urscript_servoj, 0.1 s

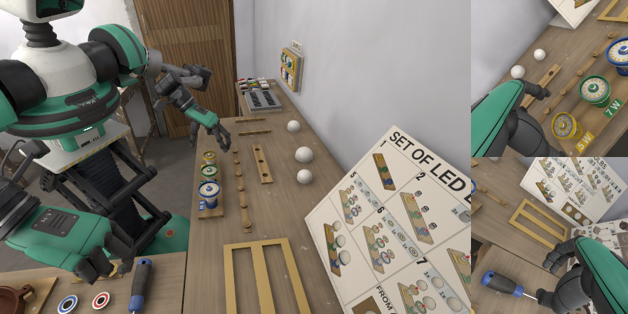R joints 32 43 -1 115 57 -92 -3, 506 -276 955, 1 0 -100, 89 45 1, 32, tips 15 23 124, 24 71 125, 6 70 125, -10 40 66, -22 39 59. L joints 51 54 -54 140 31 -101 80, 415 152 898, 1 -2 -100, -97 -25 -1, 96, tips 15 12 123, 23 -103 125, 6 -106 126, -10 -40 66, -21 -39 59. Torso joints 224. Base. Camera 797 -351 1297, -40 71 -58, 89 46 -6
servoj([0.5526, 0.7466, -0.0209, 2.0137, 0.9906, -1.5994, -0.0458]) # right
rq_move(170) # right
set_thumb([0.015, 0.023, 0.124]) # right
set_index([0.024, 0.071, 0.125]) # right
set_middle([0.006, 0.070, 0.125]) # right
set_ring([-0.010, 0.040, 0.066]) # right
set_little([-0.022, 0.039, 0.059]) # right
servoj([0.8899, 0.9398, -0.9416, 2.4376, 0.5371, -1.7604, 1.3884]) # left
rq_move(0) # left
set_thumb([0.015, 0.012, 0.123]) # left
set_index([0.023, -0.103, 0.125]) # left
set_middle([0.006, -0.106, 0.126]) # left
set_ring([-0.010, -0.040, 0.066]) # left
set_little([-0.021, -0.039, 0.059]) # left
set_torso([0.224])
set_base([0.000, 0.000, 0.0000])

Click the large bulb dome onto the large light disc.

set_middle([0.006, 0.070, 0.126]) # right
set_little([-0.021, 0.039, 0.059]) # right
servoj([0.8973, 0.9563, -0.9273, 2.4200, 0.5547, -1.7382, 1.3584]) # left
rq_move(9) # left
set_thumb([0.015, 0.003, 0.124]) # left
set_index([0.023, -0.100, 0.125]) # left
set_middle([0.006, -0.102, 0.125]) # left
set_ring([-0.010, -0.040, 0.065]) # left
